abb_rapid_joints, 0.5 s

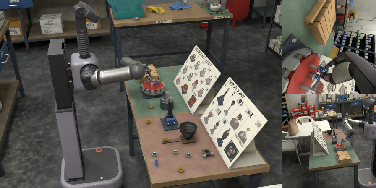R joints 106 25 75 129 -141 -81 44, 452 46 104, 60 -39 -70, 57 82 3, 5, tips 13 27 105, 13 53 106, 6 38 56, -8 35 50. Torso joints 666. Base. Camera 97 -1825 1123, 13 85 -52, 99 -17 -2
MoveAbsJ [106.4,24.9,75.4,129.2,-141.3,-81.3,44.1], vmax, fine, tool0;
g_MoveTo 5.4;
Set_thumb [12.9,27.1,104.6];
Set_index [13.3,52.6,105.6];
Set_middle [5.6,37.5,55.9];
Set_ring [-8.3,34.7,50.0];
Set_torso [666.2];
Set_base [0.0,0.0,0.0];

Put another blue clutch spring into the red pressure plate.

MoveAbsJ [104.0,23.8,72.0,128.8,-145.8,-81.0,46.7], vmax, fine, tool0;
g_MoveTo 0.0;
Set_thumb [13.6,33.5,102.8];
Set_index [13.9,46.0,104.3];
Set_ring [-8.3,34.7,49.9];
Set_base [0.0,0.1,0.0];
